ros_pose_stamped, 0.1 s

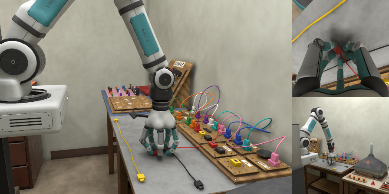R 467 -7 16, -2 0 -100, 100 6 -2, 45, tips 0 -30 147, 21 -7 146, 18 24 147, -18 24 146, -21 -7 146. Base. Camera 237 -723 373, 24 95 -22, 97 -25 0
pose: {position: {x: 0.4675, y: -0.0068, z: 0.0165}, orientation: {x: -0.685, y: -0.729, z: 0.006, w: 0.004}}
gripper: {position: 0.0446}
thumb: {thumb_x: 0.0000, thumb_y: -0.0304, thumb_z: 0.1466}
index: {index_x: 0.0209, index_y: -0.0069, index_z: 0.1462}
middle: {middle_x: 0.0180, middle_y: 0.0243, middle_z: 0.1465}
ring: {ring_x: -0.0178, ring_y: 0.0244, ring_z: 0.1463}
little: {little_x: -0.0210, little_y: -0.0066, little_z: 0.1459}
base: {forward: 0.0000, left: 0.0000, turn_left: 0.000}

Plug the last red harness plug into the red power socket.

pose: {position: {x: 0.4675, y: -0.0068, z: 0.0161}, orientation: {x: -0.685, y: -0.729, z: 0.006, w: 0.004}}
thumb: {thumb_x: 0.0000, thumb_y: -0.0307, thumb_z: 0.1468}
index: {index_x: 0.0019, index_y: -0.0009, index_z: 0.1352}
middle: {middle_x: 0.0184, middle_y: 0.0247, middle_z: 0.1465}
ring: {ring_x: -0.0177, ring_y: 0.0248, ring_z: 0.1464}
little: {little_x: -0.0020, little_y: -0.0006, little_z: 0.1349}
base: {forward: 0.0000, left: 0.0001, turn_left: 0.000}
